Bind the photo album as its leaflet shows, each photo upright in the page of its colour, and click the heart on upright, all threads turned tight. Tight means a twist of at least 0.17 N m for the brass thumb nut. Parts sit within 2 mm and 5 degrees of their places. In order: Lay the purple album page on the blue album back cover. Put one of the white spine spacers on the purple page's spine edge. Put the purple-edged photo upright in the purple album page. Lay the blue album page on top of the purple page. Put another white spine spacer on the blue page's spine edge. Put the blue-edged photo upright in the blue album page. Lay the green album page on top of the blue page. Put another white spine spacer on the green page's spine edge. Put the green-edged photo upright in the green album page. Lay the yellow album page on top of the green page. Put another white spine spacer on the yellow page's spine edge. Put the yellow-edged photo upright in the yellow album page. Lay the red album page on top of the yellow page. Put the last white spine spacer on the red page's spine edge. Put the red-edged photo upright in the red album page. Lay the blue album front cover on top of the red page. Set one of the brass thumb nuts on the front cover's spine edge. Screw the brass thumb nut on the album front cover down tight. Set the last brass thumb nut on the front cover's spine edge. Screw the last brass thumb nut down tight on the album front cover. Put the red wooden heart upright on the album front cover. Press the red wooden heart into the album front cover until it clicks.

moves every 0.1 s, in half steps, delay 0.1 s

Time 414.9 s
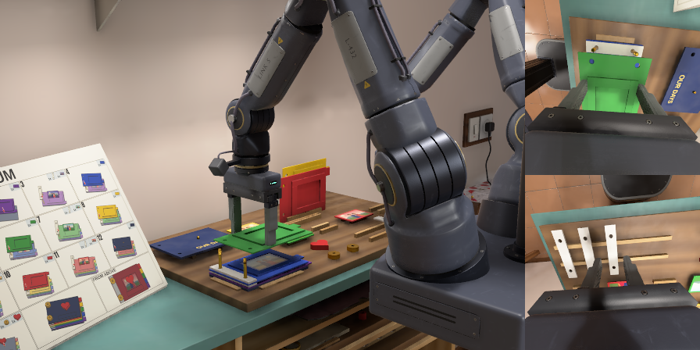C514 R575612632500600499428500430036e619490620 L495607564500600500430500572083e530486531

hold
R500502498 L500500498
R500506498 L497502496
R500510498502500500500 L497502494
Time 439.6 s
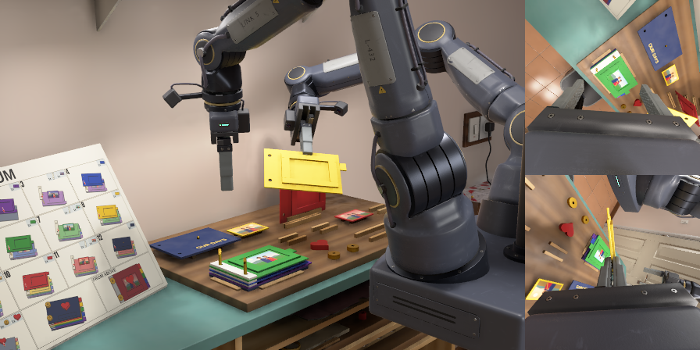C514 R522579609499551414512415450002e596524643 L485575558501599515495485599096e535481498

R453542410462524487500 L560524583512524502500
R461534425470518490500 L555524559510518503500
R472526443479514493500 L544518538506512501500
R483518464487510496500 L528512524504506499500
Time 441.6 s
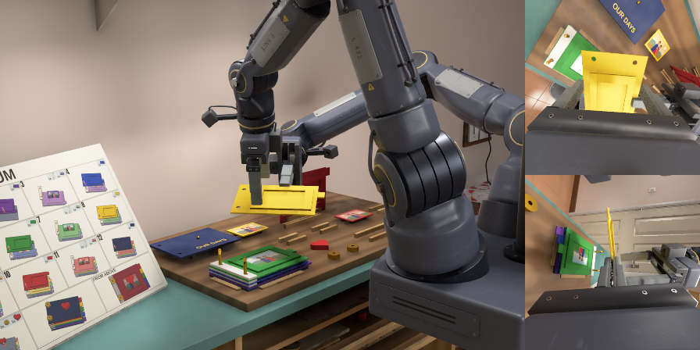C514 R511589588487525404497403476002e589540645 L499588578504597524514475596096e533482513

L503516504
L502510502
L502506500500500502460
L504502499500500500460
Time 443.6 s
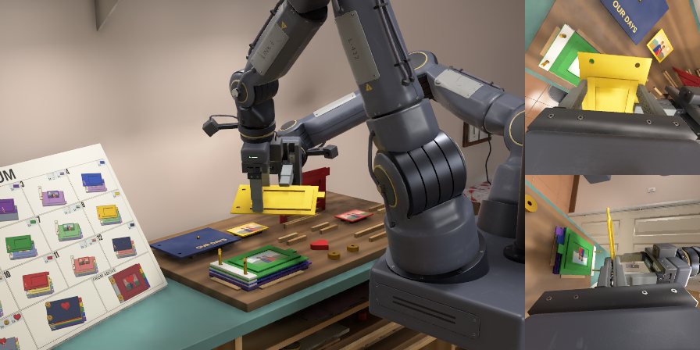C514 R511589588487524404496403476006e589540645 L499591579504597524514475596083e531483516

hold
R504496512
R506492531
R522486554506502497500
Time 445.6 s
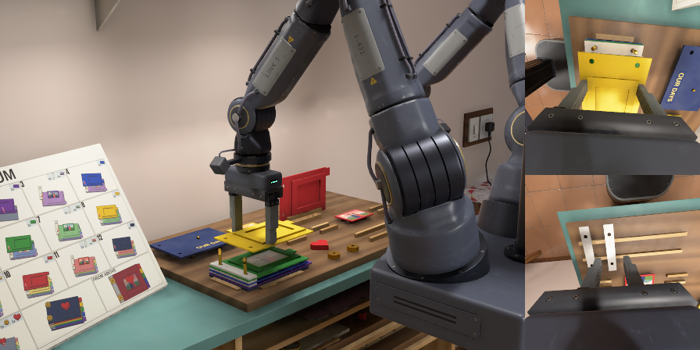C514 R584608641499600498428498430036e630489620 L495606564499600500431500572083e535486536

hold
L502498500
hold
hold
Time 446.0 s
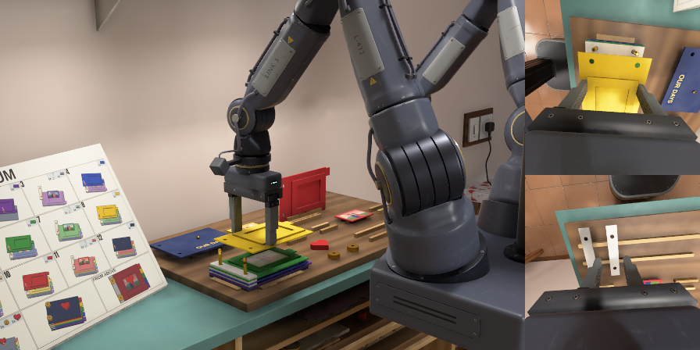C514 R584612641500600500428500430036e627490622 L495606564500600500430500572083e535486536

hold
hold
R500498498 L499500496
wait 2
R500498498
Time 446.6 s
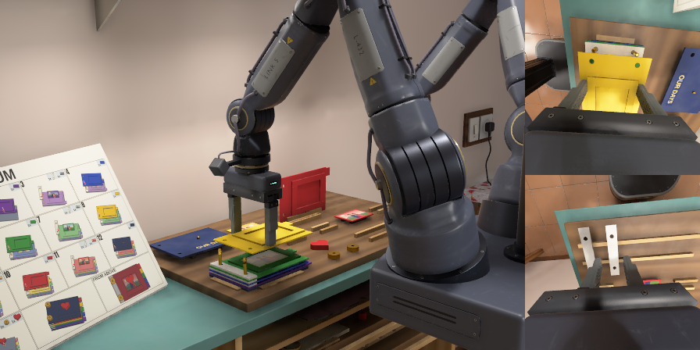C514 R584612641500600500428500430036e627490622 L495607564500600500430500572083e535486536

hold
R500500498
R502504498 L499500496
R502506498 L497502494
R502508498 L495504493
R500508498 L495504493
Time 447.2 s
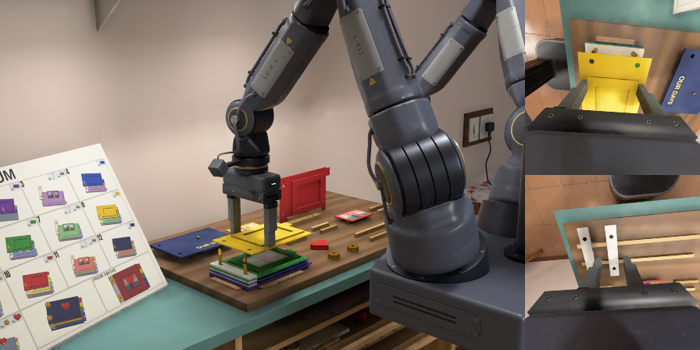C514 R584613641500600500428500430036e626491622 L494607563500600500430500572083e535487536

R500508498 L495504493
R500508498 L495504493
R502508498 L495504493
R502508498 L497504492500500502500
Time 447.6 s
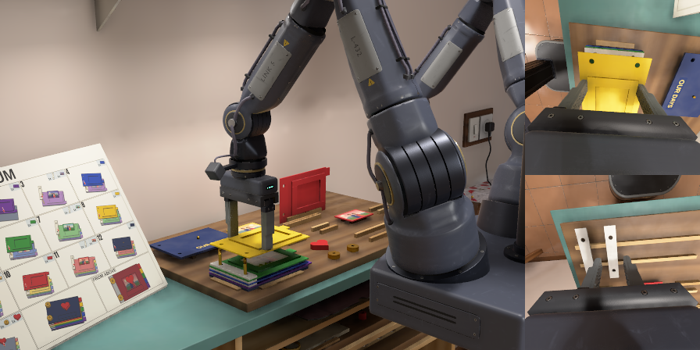C514 R584615641500600500428500430036e625492623 L493608562500600500430500572083e533487536

R502508498 L499506494
R500510498 L499510496
R500508498 L500512498
R500508498 L500510498
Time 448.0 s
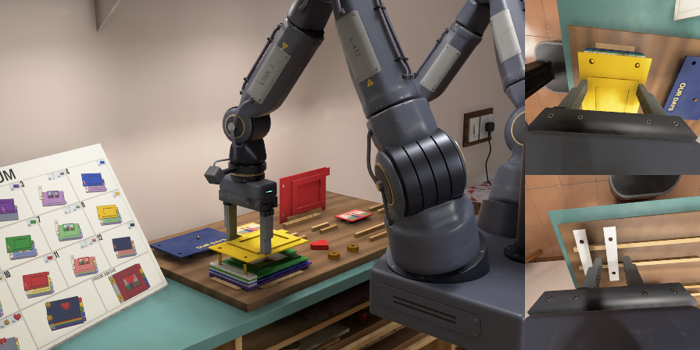C514 R584617641500600500428500430036e623493624 L492610561499600500430499572083e532488537

R502508498 L502510498
R502508498 L502510498
R502508498 L502510498
R500508498 L502510500
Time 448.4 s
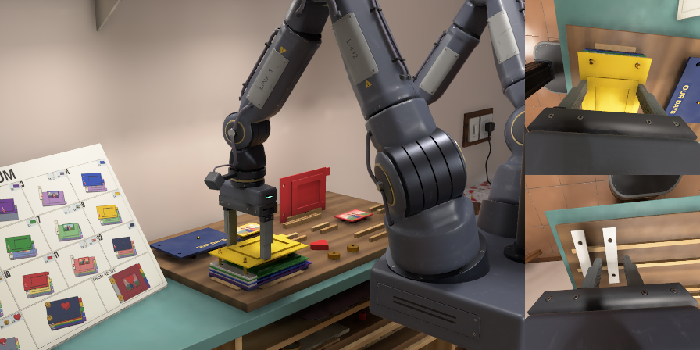C514 R584619641500600500428500430036e622493625 L492613561499600500430499572083e531489538

R500508500 L502510500
R502508500 L500510498
R502508500 L500510498
R502508498500500500464 L502510498500500500500
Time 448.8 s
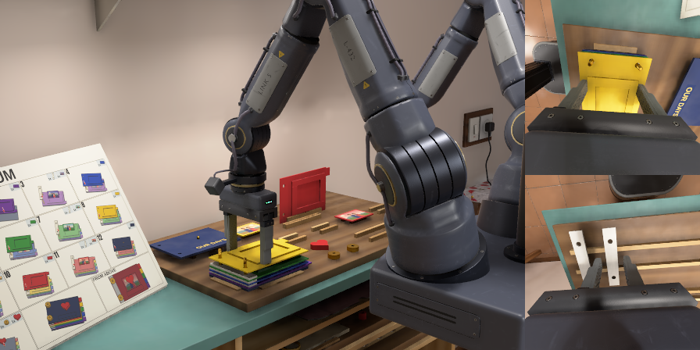C514 R584621641500600500428500430036e621494626 L492615561499600500430500572083e529490540

L502510500
L502510498
L500506498
hold
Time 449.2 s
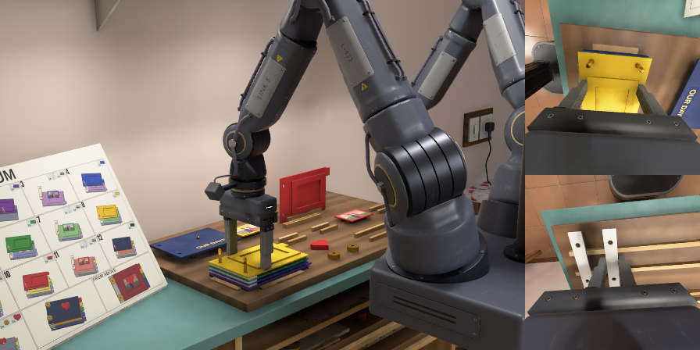C514 R584622641500600500428500430019e620495627 L493617562499600500430500572083e528491541

L502498498
hold
hold
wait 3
R500478498 L500500498500500500510
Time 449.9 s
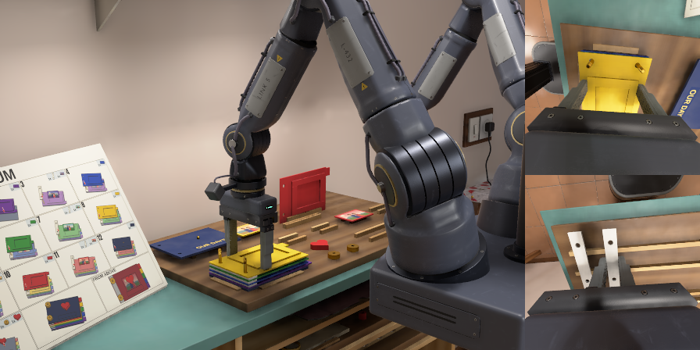C514 R584622641500600500428500430019e620495627 L493617562499600500430500572083e528491541

R495454495 L500496498500500500513
R481432480 L500478498
R463426463 L499454496
R437444442 L496428482500502500500
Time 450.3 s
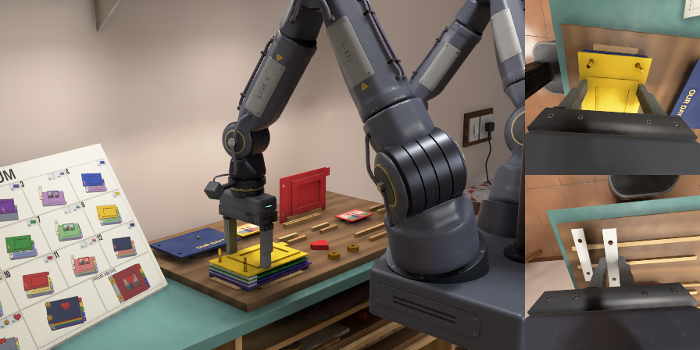C514 R582614639499600500428500430019e624491623 L492616561499600500430500572088e529491540

R417470423 L487414463500506500500
R405490412 L475414433500514500500
R401496409 L465422406500520500500e516472395
R403500410 L461430390500524500500
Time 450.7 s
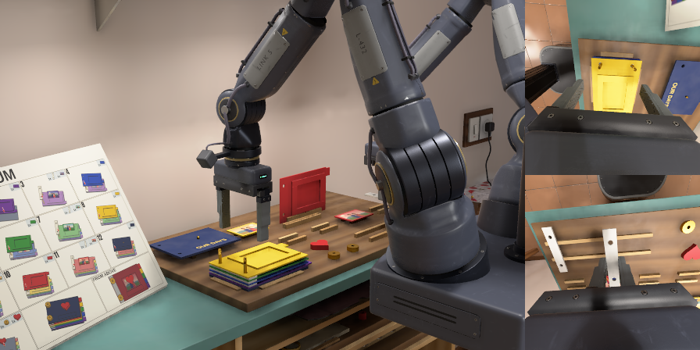C514 R566606625500600500428500430019e617489617 L490599554499600500434499575096e534483525

R403500410 L458432389498526500500
R403500410 L458434389498526500500
R403500410 L459434395498526500500
R403500410 L467444406500522500500
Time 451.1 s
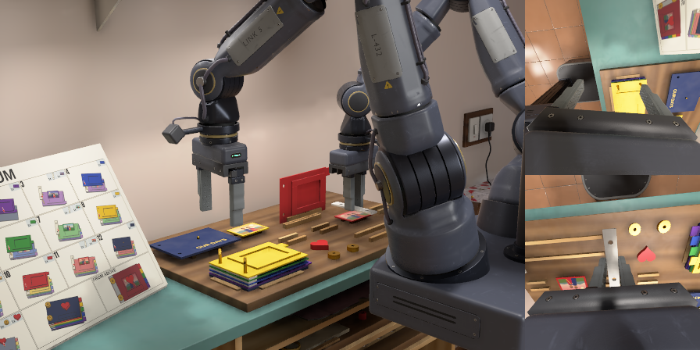C514 R545606607500600500428500430019e600492611 L481585532499600500448499585096e537481501

R405500412 L473456425498516500500
R405500414e426536458 L483468448498510500500
R406500416e428542458 L489478467
R408500416 L496488484500502500500
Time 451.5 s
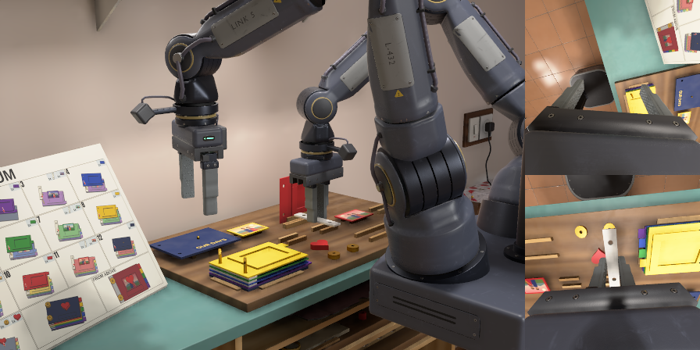C514 R524607589500600500428500430019e583498602 L474576516499600500459500591096e539482488

R405500412 L501494494
R407500414
R412500417
R423500428
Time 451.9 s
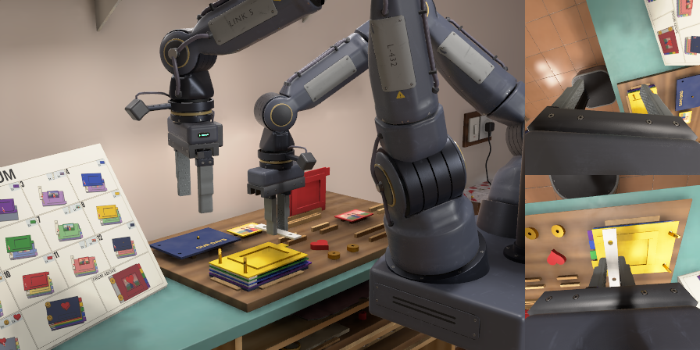C514 R504607571500600500428500430019e569508590 L473575514499600500460500592096e540482486

R440500446
R458498461
R472498474
R488498487
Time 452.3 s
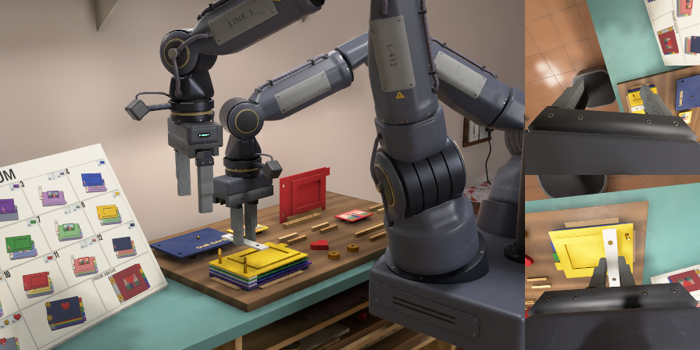C514 R490607558500600500428500430019e560519580 L473575514499600500460500592096e540482486

R497498496
hold
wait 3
R504498501 L504496501
hold
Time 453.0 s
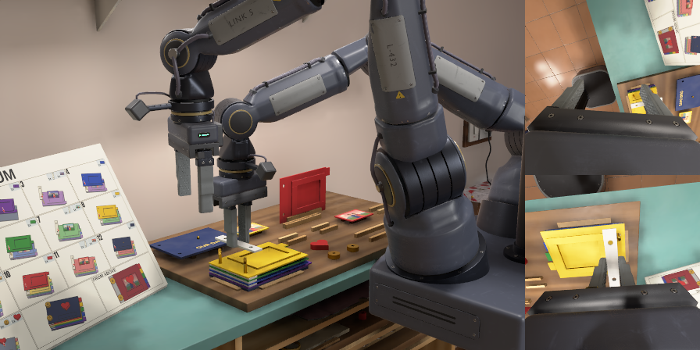C514 R488607557500600500428500430019e559521579 L474575514499600500460500592096e540482486

R504498501
hold
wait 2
R500500498
R497502494
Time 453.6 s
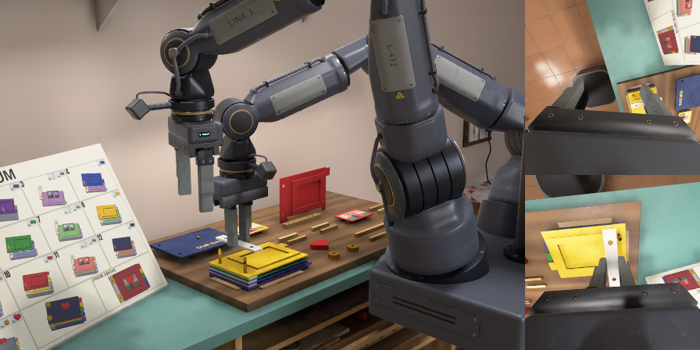C514 R488607557500600500428500430019e559521579 L474574514499600500460500592096e540482486

R497504492
R497506492
R495504495
R495504495
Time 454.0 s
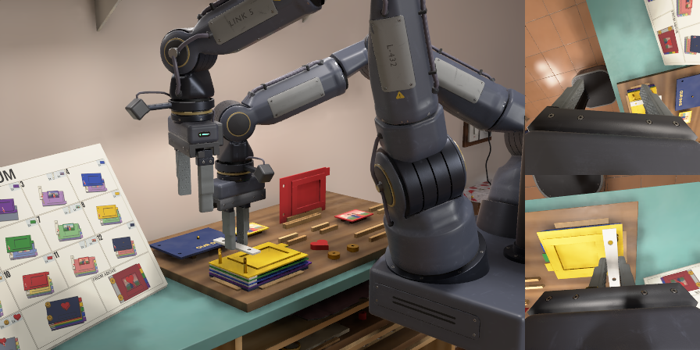C514 R487608556500600500428500430019e558523578 L474574514499600500460500592096e540482486

R495504495
R497506494
R499506496
R500508498
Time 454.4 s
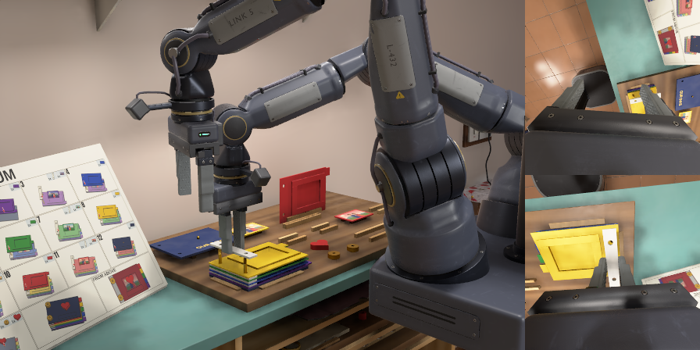C514 R486609555500600500428500430019e557525576 L474574514499600500460500592096e540482486

R502508500
R502508500
R504510499
R504510499
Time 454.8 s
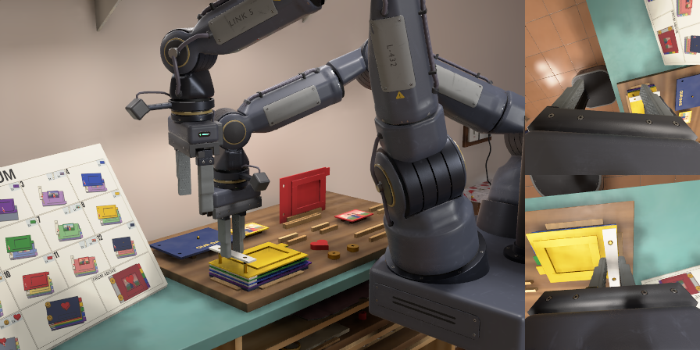C514 R485611554500600500428500430019e556526576 L474574514499600500460500592096e540482486

R504510501
R502508502
R502498500
hold
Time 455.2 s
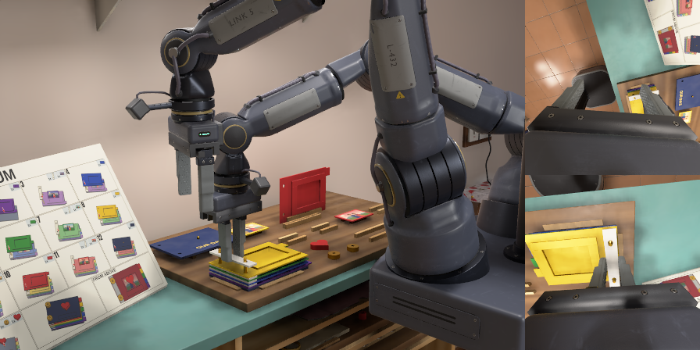C514 R486613554500600500428500430019e556527576 L474574514499600500460500592096e540482486

hold
hold
hold
hold
hold
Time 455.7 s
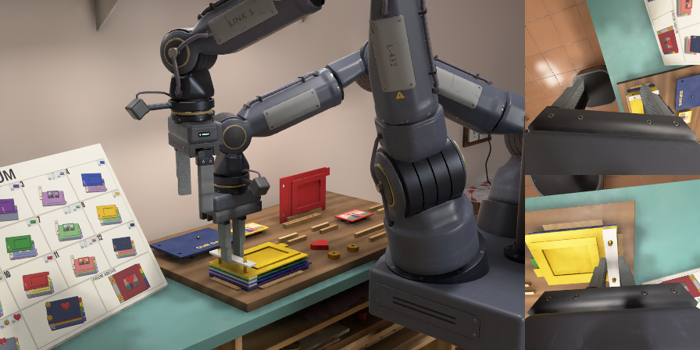C514 R485613554500600500428500430019e556527576 L474574514499600500460500592096e540482486

hold
R502498502
R502496502
hold
R504496501
hold
R502500500
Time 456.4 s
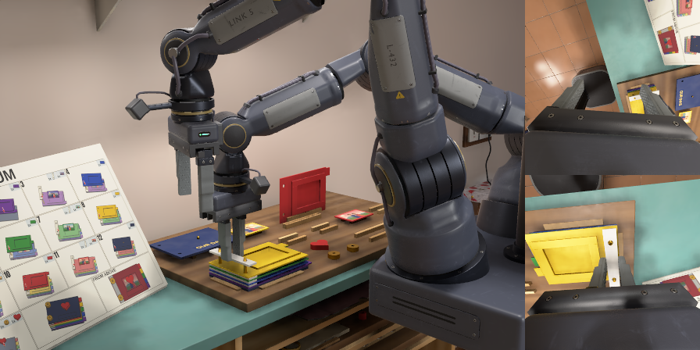C514 R486613555500600500428500430019e556526576 L474574514499600500460500592096e540482486

R502504500
R504508499
R504508499
R502508500
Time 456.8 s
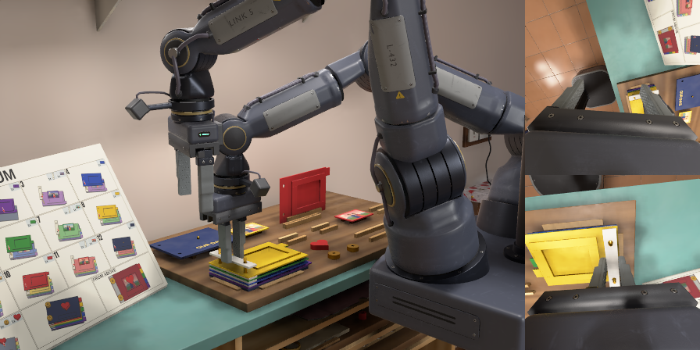C514 R486614555500600500428500430019e556527576 L474574514499600500460500592096e540482486

R502508500
R502508502
R504508501
R504508499
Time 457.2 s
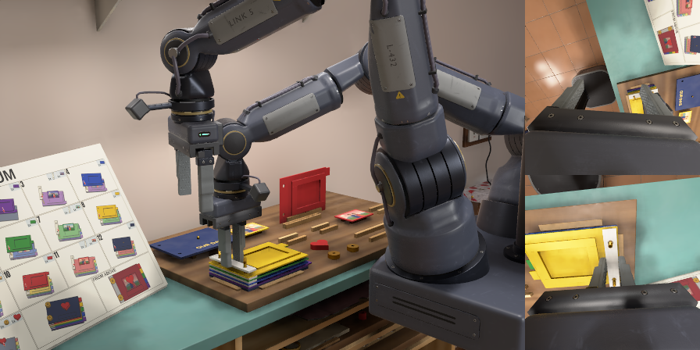C514 R485616555500600500428500430019e555528576 L474574514499600500460500592096e540482486

R504506499
hold
R502500500
hold
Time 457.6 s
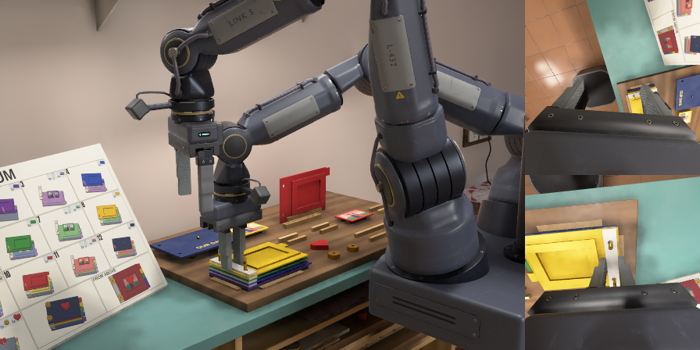C514 R486617555500600500428500430019e555528576 L474574514499600500460500592096e540482486

hold
R502498500500500500510
R502498500500500500505
R504498499
hold
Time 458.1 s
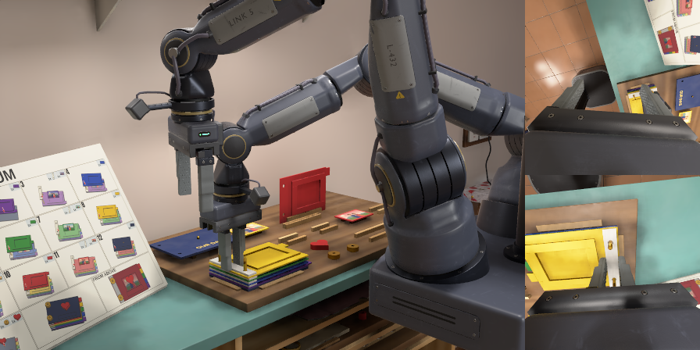C514 R485617555500600500428500430019e555529576 L474574514499600500460500592096e540482486

R502496500
R502478502
R503458504500498500540
R505436522500492500540
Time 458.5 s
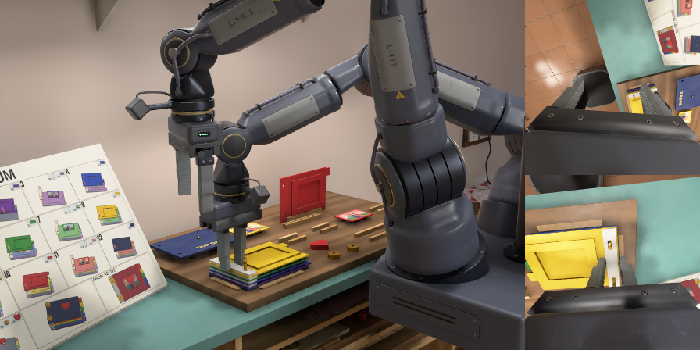C514 R485616555500600500428500430024e555528576 L474574514499600500460500592096e540482486

R507430548500484500540
R508450584500462500540
R509476608500440500500
R512494615500428500500
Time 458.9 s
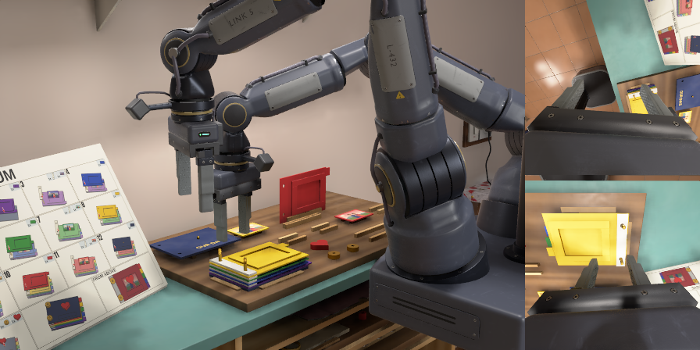C514 R486604564500600500439500421057e559521582 L474574514499600500460500592096e540482486

R511498610500424500500
R510498604500422500500
R510500600500424500500
R508498600500424500500
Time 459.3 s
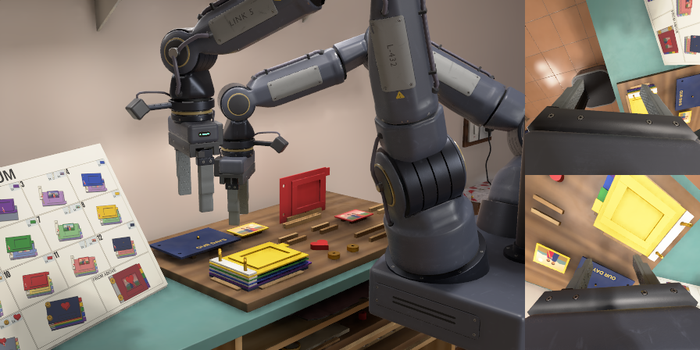C514 R488603587500600500488499401068e562521598 L474574514499600500460500592096e540482486

R508498604500424500500
R510500604500426500500
R511502606502428500500
R508518590502440502500
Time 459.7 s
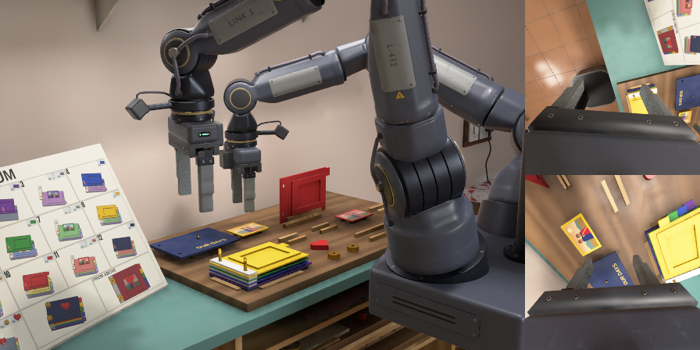C514 R489603609500600499541499409068e565524611 L474574514499600500460500592096e540482486

R507534568500456502500
R505540538500474500500
R502534516
R503520504
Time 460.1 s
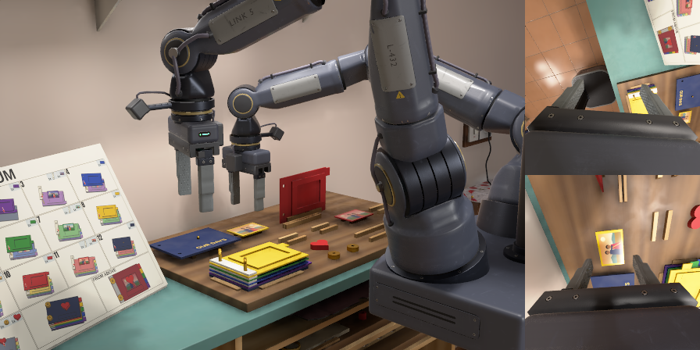C514 R490609624500600499569499428068e566530618 L474574514499600500460500592096e540482486

hold
hold
hold
R504516499
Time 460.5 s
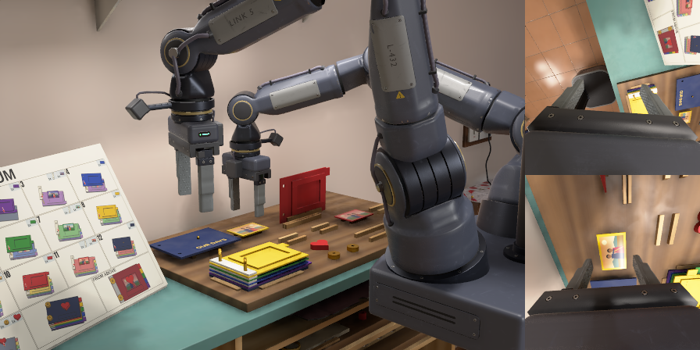C514 R490612624500600500570500428068e566532618 L474574514499600500460500592096e540482486

R504532499
R504540499
R502532500
R504524499
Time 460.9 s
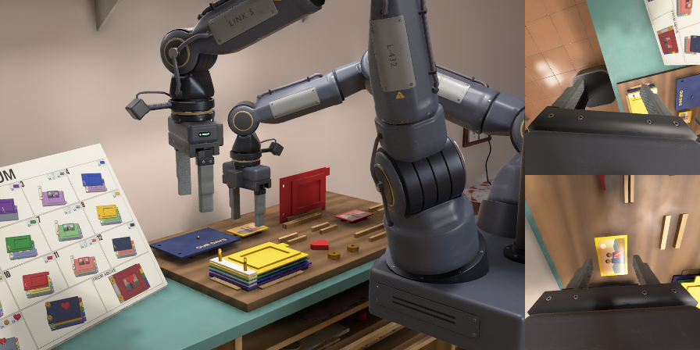C514 R491619624500600500570500428068e565534619 L474574514499600500460500592096e540482486

R504516499
R502510500
R502504500500498500460
R502500500500498500460
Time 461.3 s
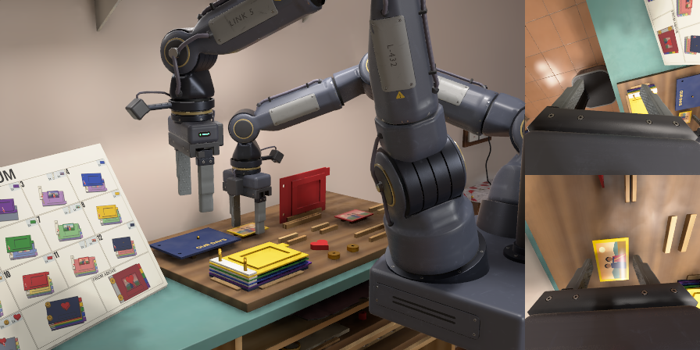C514 R491622624500600500570500428068e564536619 L474574514499600500460500592096e540482486

R504498499500500500460
R504498499500500502460
R502498500500500502490
R502498500500500500490
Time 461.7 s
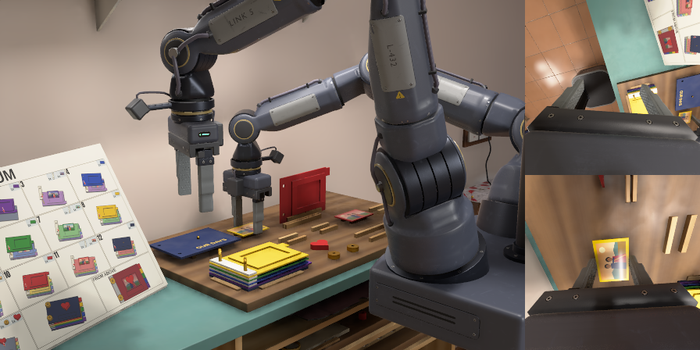C514 R491622624500600500570500429054e564536619 L474574514499600500460500592096e540482486

R502498500500500500490
hold
hold
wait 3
R504478497e505494503
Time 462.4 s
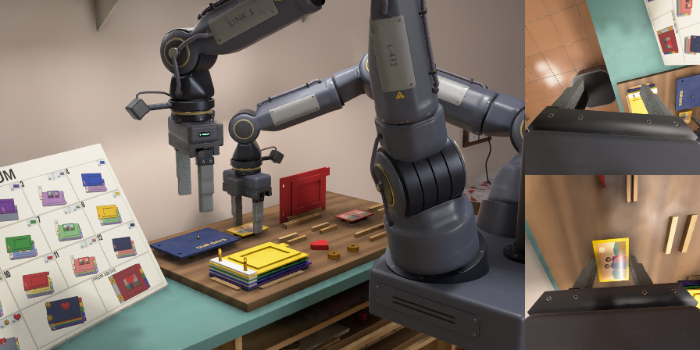C514 R491622624500600500570500429054e564536619 L474574514499600500460500592096e540482486

R505454493e508480501
R509434475e509462493
R513430448502500498500e509452479
R520448412503500495500e504450467
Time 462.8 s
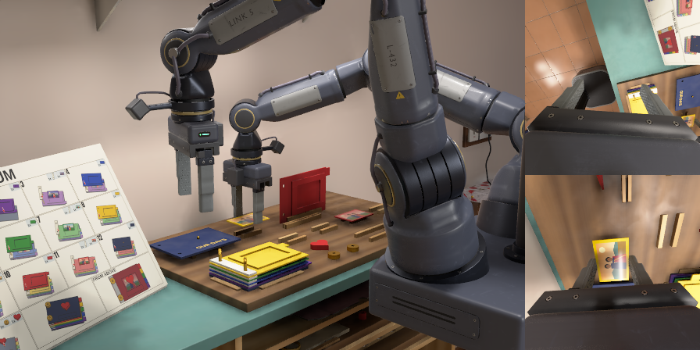C514 R491614622500600500570500429054e566532619 L474574514499600500460500592096e540482486

R525476386503500495500
R529494373503500495500
R531500371503500495500
R528502379503500495500
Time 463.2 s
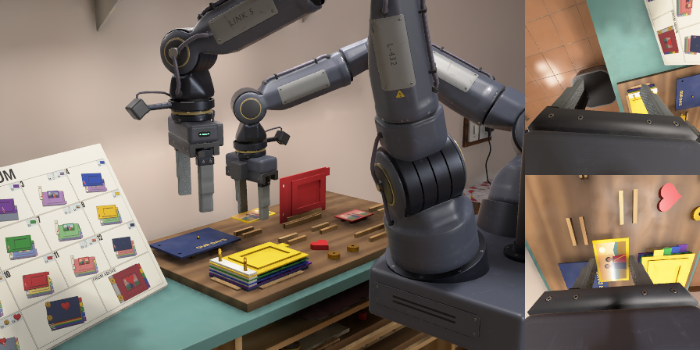C514 R495608600503600503570500429054e566522610 L474574514499600500460500592096e540482486

R525508388503498495500
R522516408503498495500
R518522427
R512522454
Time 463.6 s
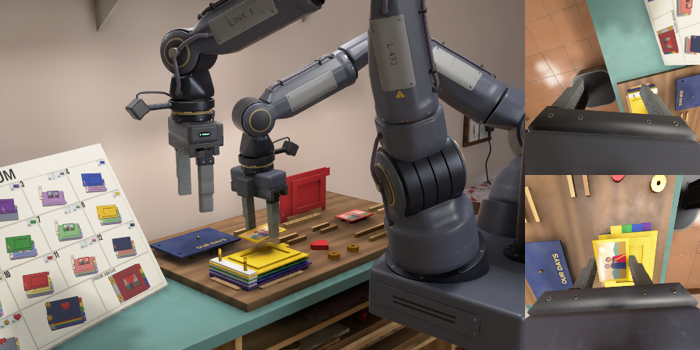C514 R500610577506600506571500429054e563519598 L474574514499600500460500592096e540482486

R508518471
R506508487
hold
hold
